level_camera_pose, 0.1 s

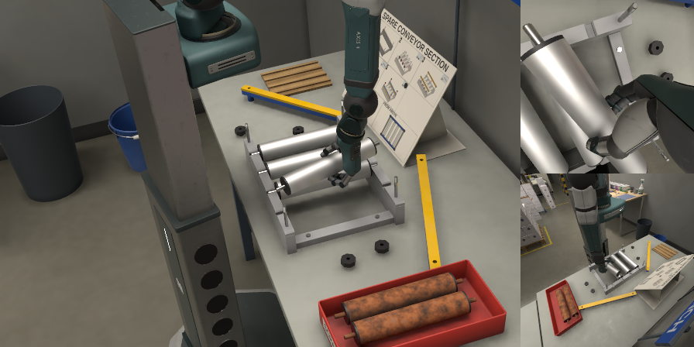R 43 1076 1423, -60 59 54, 31 79 -53, 43, tips 16 18 124, 25 76 126, 7 76 125. Base. Camera 1220, -7 60 79, 99 12 0
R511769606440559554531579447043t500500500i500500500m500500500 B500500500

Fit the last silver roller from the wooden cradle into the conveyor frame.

R512771599446557562521580444029t502532491i498482496m499484495
